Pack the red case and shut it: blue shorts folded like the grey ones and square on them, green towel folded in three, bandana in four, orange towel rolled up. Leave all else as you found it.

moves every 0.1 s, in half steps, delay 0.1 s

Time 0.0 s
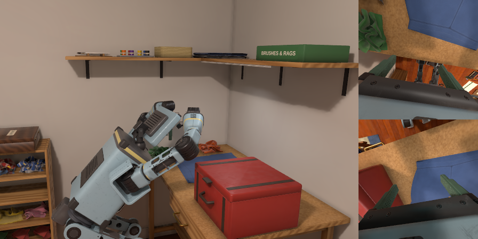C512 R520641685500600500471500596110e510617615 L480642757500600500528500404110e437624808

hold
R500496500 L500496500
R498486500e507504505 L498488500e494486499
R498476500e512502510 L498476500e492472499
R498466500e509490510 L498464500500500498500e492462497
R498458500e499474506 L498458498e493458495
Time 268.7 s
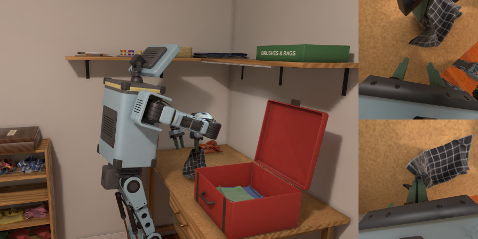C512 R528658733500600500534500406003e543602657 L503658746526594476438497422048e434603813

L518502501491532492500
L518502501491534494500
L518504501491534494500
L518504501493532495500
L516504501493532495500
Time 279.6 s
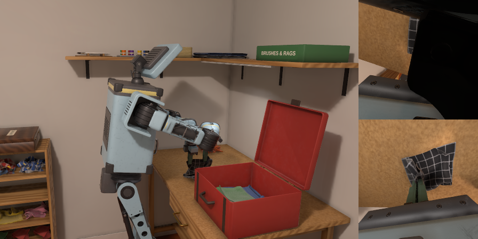C512 R540666705493598519535521409003e536608618 L517667697493598520535521409002e490610756

R517524460511504504500 L516524464510504504500
R516526466510502504500 L514526468510504504500
R514532468510502504500 L511530469510504504500
R513532470510504504500 L513530472508502501500
R516530468508504503500 L513530470508502501500
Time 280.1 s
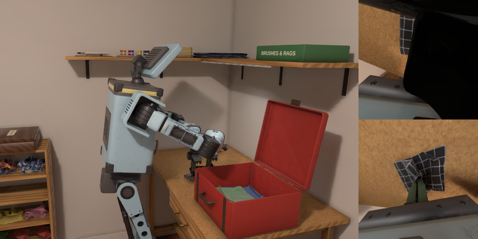C512 R544674695490595529531531410003e534613605 L522675688490595529531531410002e493612740

R516528468508504501500 L511528471508504501500
R513528472508502501500 L510528475506504501500
R510526479506502501500 L510526479504502501500
R509528481504502501500 L509526481504502501500
R509524481504502501500 L507522483504502501500
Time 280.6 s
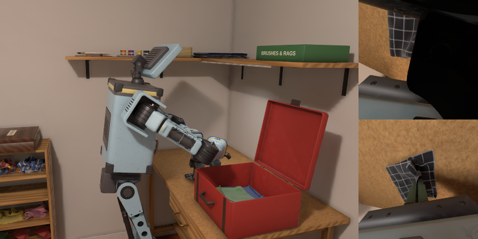C512 R548681688489593535529536411003e532616597 L525683681489593535528536411002e494614727

R506514487 L504512490
hold
hold
hold
hold
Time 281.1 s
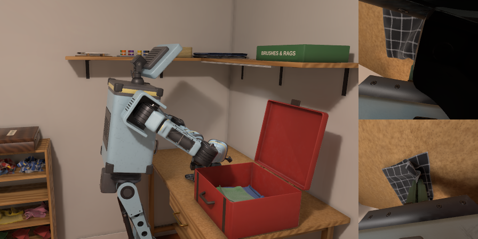C512 R549683687489593536528537411003e531617595 L525684680489593535528537411002e493614725

hold
hold
Le510480500
Le517466497
Le517464495
R500502500 L498500500500500502500e515466494
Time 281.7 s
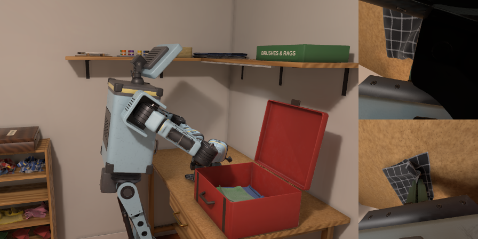C512 R549683687489593536528537411003e531617596 L525684680490593536528537411002e496609724

R500510498 L498506500e511474494
R503526496e500500500 L500516498
R503532494500500500506e500500502 L501518496500500500510
R503518494498500500500 L501510496498500500506
R501506494496500499505 L503504496496500497508
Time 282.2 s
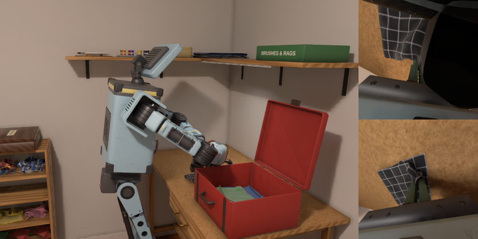C512 R549688686489593535528537411007e531617596 L525687680489593535528537411007e497607722

R501502494496500497500 L501504496494500497500
R503502492489500496510 L501504494489500496510
R504504487477500494500 L504504489479500494500
R504502487471500491505 L505502485471500491505
R504500487473502491500 L504500487473500491500
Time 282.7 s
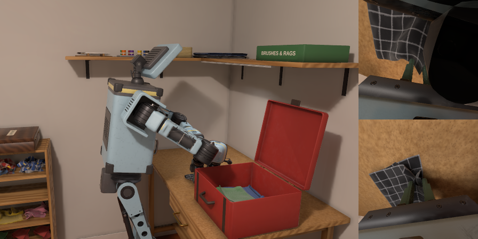C512 R550689683494598520529521407027e532615600 L526688677494598520529521407027e497607730

R502500488477502492505 L504498489477500494505
R502498488477500494500 L504498487477500494500
R509498485475500494508 L505498485475500492508
R524494480471500491500 L506496477471500491500e492506537
R526490476473500491500 L509492473473500493500e494504525
